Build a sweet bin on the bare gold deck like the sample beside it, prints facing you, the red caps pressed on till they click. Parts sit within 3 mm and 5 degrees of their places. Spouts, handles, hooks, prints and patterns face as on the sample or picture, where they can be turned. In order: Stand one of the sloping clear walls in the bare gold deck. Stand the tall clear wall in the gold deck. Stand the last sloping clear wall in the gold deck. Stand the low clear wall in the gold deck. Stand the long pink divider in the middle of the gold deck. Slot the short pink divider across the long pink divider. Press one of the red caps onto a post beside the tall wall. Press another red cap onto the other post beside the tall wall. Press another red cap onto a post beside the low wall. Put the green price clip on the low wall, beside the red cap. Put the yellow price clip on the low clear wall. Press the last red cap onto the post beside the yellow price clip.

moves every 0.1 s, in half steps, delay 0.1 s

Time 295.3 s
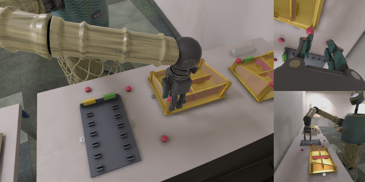C555 R530637333501600499532499405047e412551332

R485552416e489538484
R487572435e498542484
R493584452e504544486
R496588473e512542489
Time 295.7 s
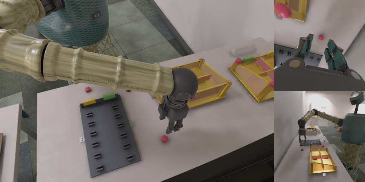C555 R527649319500600500532500405047e411558329

R499582487e513538491
R499564497e509530494
R500544500e509522497
R499526502
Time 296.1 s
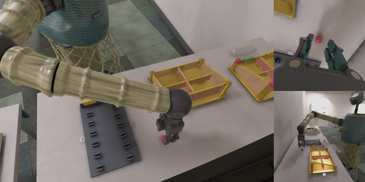C555 R527665316500600499532499405047e413566327

R501512503500500500500
hold
hold
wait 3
R500510500
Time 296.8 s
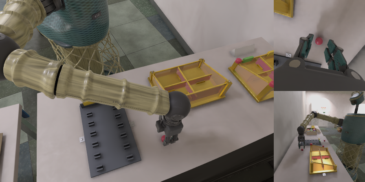C555 R527668316500600499532499405047e414568327

R499522502
R499530502
R500532500
R500530500
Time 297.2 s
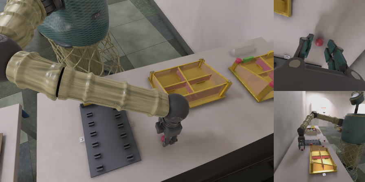C555 R526672316500600499532499405047e415569327

R500524500e502516497
R499512502
hold
hold
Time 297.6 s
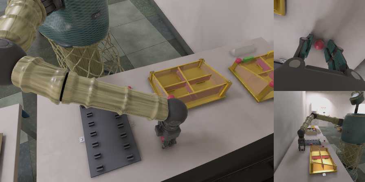C555 R526677316500600500532500405047e415572326

R502498501499500502460
R502500501499500502460
R502500501500500500460
hold
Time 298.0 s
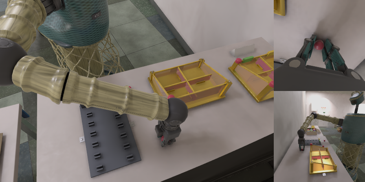C555 R526677316499600499532499405026e416572327

hold
hold
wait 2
R500494500
R501484503
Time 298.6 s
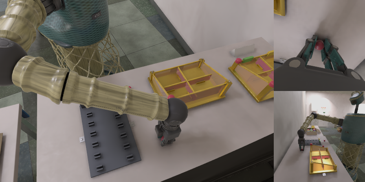C555 R526677316500600499532499405025e416572327

R507464507
R516446512e503478507
R533436526e519474512
R549436539e534472517
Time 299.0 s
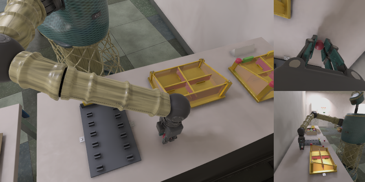C555 R529668318500600499532499405025e417567328

R562440547e547472523
R571444553e558476528
R575450558e563480531
R578456560e568484534
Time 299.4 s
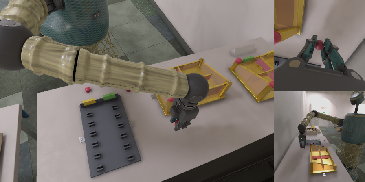C555 R541657327500600499532499405025e426563332

R581460562e573488538
R583464560e574490540
R582468562e575494543
R583472563e574498548
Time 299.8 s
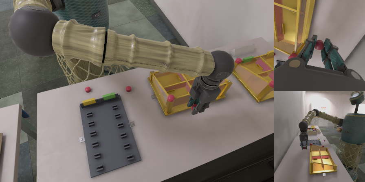C555 R558648340499600499532500405025e442560341

R583476563e576502551
R585478564e577504554
R583480563e575506558
R580484561e574512559
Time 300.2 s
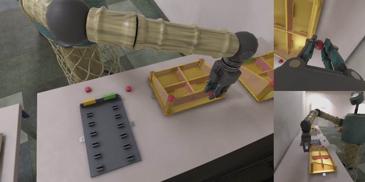C555 R577643354499600500532500405025e459560352

R575490558e569516559
R567496550e561518556
R558502542e551520550
R547506535e542520541
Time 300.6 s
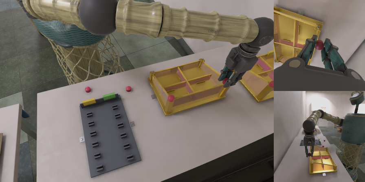C555 R594640366499600500532500405025e475564365

R531512522
R519516515
R509510508
R503504502
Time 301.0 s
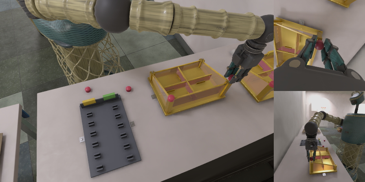C555 R601643372500600499532500405025e482568372

R500502500
hold
hold
R500498500500502500500
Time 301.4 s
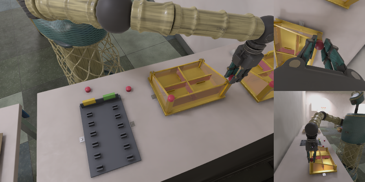C555 R602644373500600499532499405025e482568373

hold
hold
hold
R497506501
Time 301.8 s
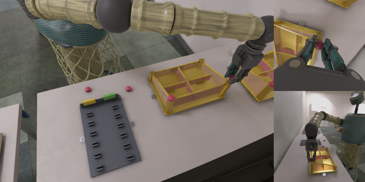C555 R602643372500600499531499405025e482568373

R494512501
R494516501
R499514502
R502514501
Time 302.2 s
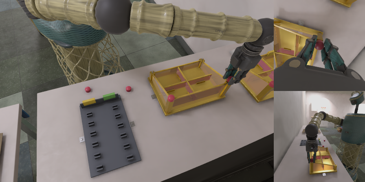C555 R601646373500600499531499405025e482569372

R500512500
R499508502
hold
R500500500
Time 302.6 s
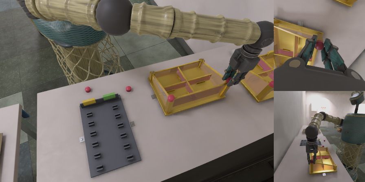C555 R601648373500600499531499405025e482570372

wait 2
R500506500
R500512500
R500518500
R500526500
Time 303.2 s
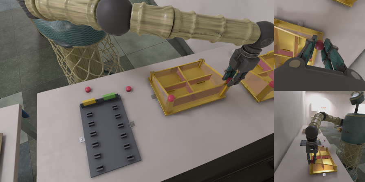C555 R601648373500600499531499405025e482570372

R500530500
R500536500
hold
hold
R500520500e497512493
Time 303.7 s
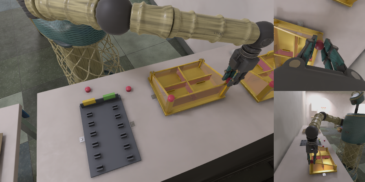C555 R601648373500600499531499405025e482570372

R500504500500500500516
R500502500
hold
R499496502
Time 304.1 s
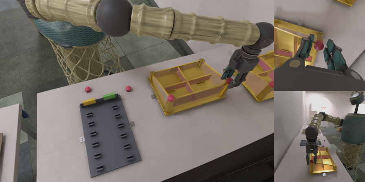C555 R601649373500600499531499405041e482570371

hold
hold
hold
R500492500
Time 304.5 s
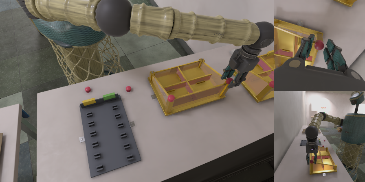C555 R601649373500600499531499405041e482570371

R499484502
R494468501
R484456502500500500506
R455454504e456458465
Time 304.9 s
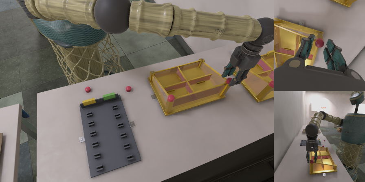C555 R600644373500600499531499405041e481568371

R422464510
R400476507502500501500
R390488508e410450437
R388498511e410462440
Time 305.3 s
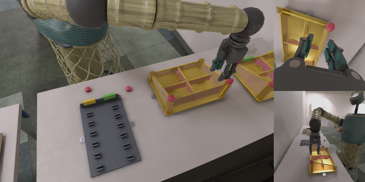C555 R580637374501600499531499405047e463554358

R390504512e411468446
R388508511e414472452
R389510510e414474457
R389514510e416480460
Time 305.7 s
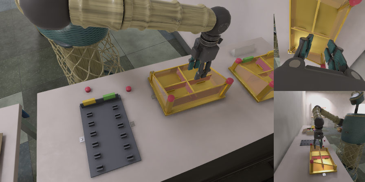C555 R559638377501600499531499405047e448548349

R390518512e418484464
R390522512e419488467
R391524511e421492468
R392526509e421496471
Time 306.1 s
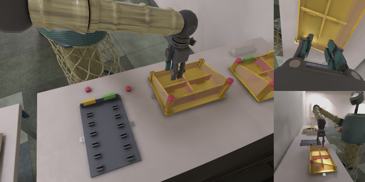C555 R535642379501600499531499405047e429544341

R392528509501498503500e422500474
R392532509e424504475
R395536511e427508477
R398544511e430512479
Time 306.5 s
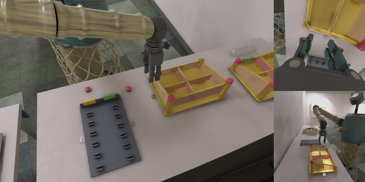C555 R511648381501600499532499405047e412544335

R401548510e435518479
R414554509e446524480
R429558507
R452554505
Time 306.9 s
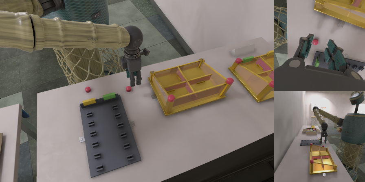C555 R491659383500600499532499405047e398547331

R473544504
R489528502
R497514501
R500506500
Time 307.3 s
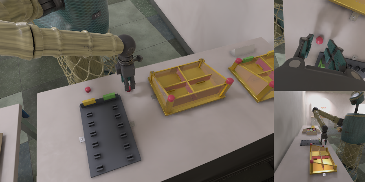C555 R486667383500600499532500405047e395551329

hold
hold
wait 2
R502510501
R502520501e506516494
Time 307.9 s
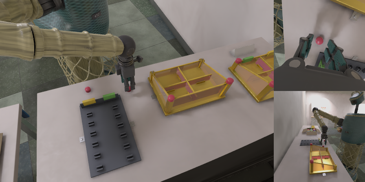C555 R486668383500600500532500405047e396551329

R502528501
R501530498
R500528500
R502522501
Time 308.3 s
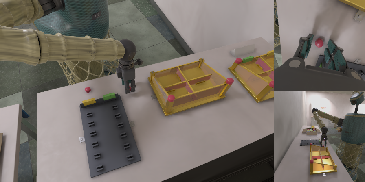C555 R486674383500600500532500405047e398554328

R502512501
hold
hold
R499500502500500500460
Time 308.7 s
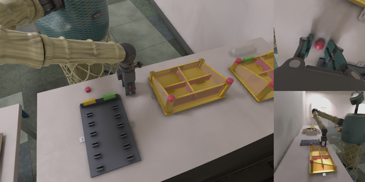C555 R486677383500600500532500405047e400556328

R500500500500500500460
R502500501500500500460
R502500501500500500474
hold
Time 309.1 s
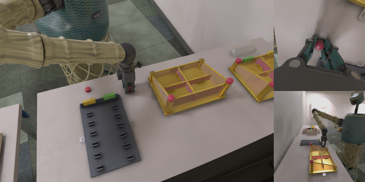C555 R486677383500600500532500405025e400556328

hold
R500492500
R502482501e489500498
R507464504e489488502
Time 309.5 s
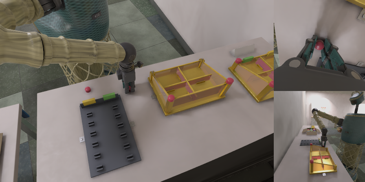C555 R486676383500600500532500405025e400555328

R513448509e495472508
R531434518e512464515
R548430526e530462519
R565436532e551466524
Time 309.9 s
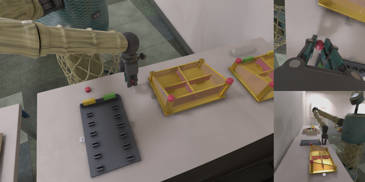C555 R491664386500600500532500405025e399551330

R573446538
R575460539
R572472537e569486525
R563490531e561498520
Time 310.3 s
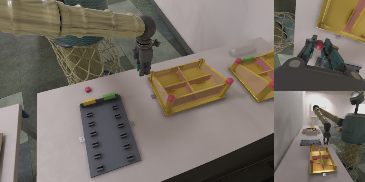C555 R509652395499600499532500405025e417543337

R551504524e551504516
R532514516e537508509
R518518509
R507516504
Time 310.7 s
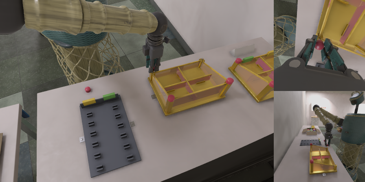C555 R516654398499600500532500405025e425544339

R502508501
R500502500
hold
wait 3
R500506500
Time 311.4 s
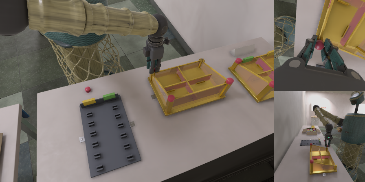C555 R517656399500600500532500405025e426545340

R500512500
R500514500
R500514500
R500512500
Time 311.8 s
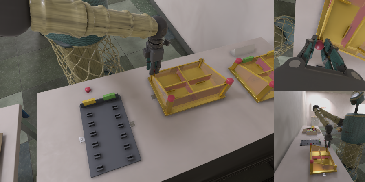C555 R517658399500600500532500405025e427545340

R502510501
hold
hold
R499500502
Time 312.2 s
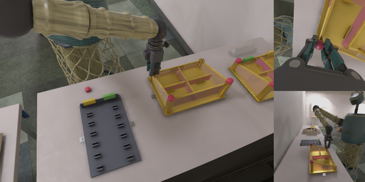C555 R517660399500600500532500405025e428546340

hold
R500500500
R500506500e499510494
R500512500
R500518500
R500524500
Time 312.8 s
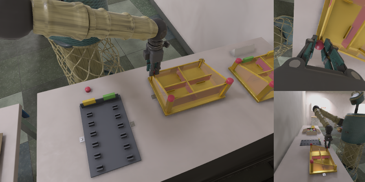C555 R517660399500600499532499405025e428547339

R500530500
R500536500
hold
hold
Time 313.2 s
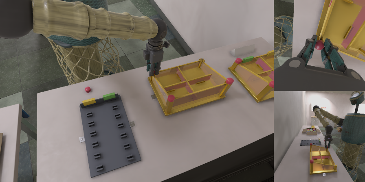C555 R517661399500600499532499405025e429547339

R500520500
R500506500500500500515
R500502500
Re498504496
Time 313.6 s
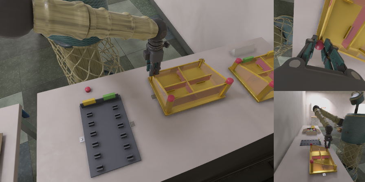C555 R517661399500600499532500405030e428546340

hold
hold
hold
hold
R499494502
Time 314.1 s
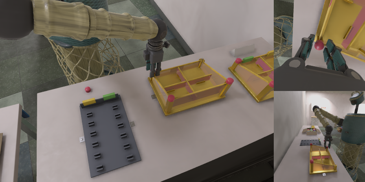C555 R517661399500600499532499405040e428547339

R500486500
R500472500
R494458498500500500490e476484497
R474452485
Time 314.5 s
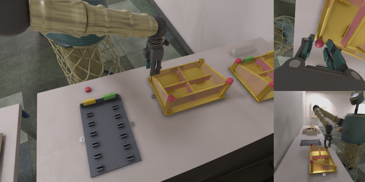C555 R517655398500600499532499405039e425544339

R452454471
R432464458e410488478
R420478451e397502472
R415492448e393510474
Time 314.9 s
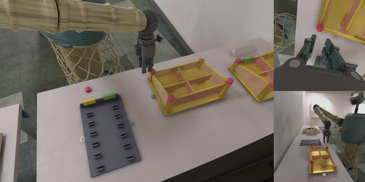C555 R505647391501600499532499405030e412541336

R413500447e394516477
R414506449e393520479
R414514449e395528482
R415520448
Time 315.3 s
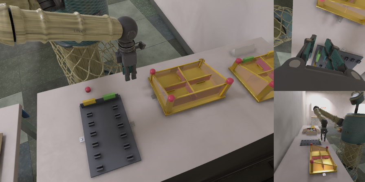C555 R486648380501600500532499405030e388545331

R418526447
R425530454e409538494
R438534463e425540495
R457534475e450530496
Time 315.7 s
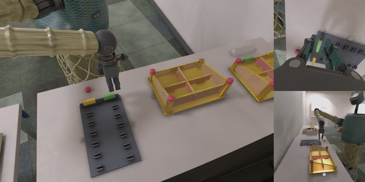C555 R469653369501600500532500405030e365552329

R473530483e473522497
R488520492
R497512498
hold
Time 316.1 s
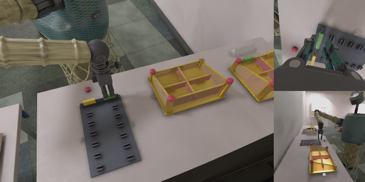C555 R463659366500600500532500405030e357558328

hold
hold
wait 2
R503510502
R503522502500502500500
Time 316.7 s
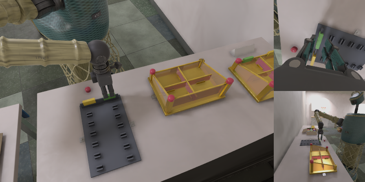C555 R463660366500600499532499405030e358558328

R502528501
R500530500
R499528502
R501522503e506514494
